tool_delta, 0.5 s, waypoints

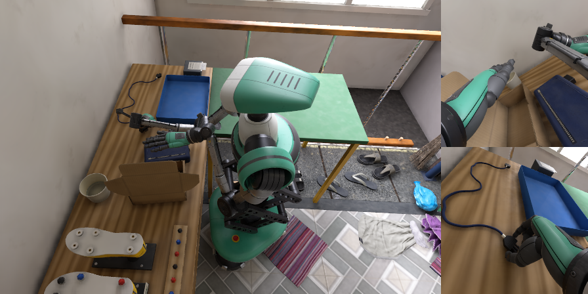R -378 1079 958, -23 97 11, 40 -1 92, 23, tips 15 21 124, 14 74 126, 6 44 64, -10 41 58, -22 41 52. L -203 927 702, -43 90 -4, 90 44 7, 28, tips 55 -104 74, 26 -140 101, 5 -153 102, -18 -145 98, -39 -121 88. Base. Camera 1094, 3 79 61, 100 -3 0

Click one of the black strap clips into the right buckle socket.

R504500484502500492508t500493500i501501500m500499509r500499507l501498508 L500500500500500500499i500499498m500500500r500500500l500498497 B500500500
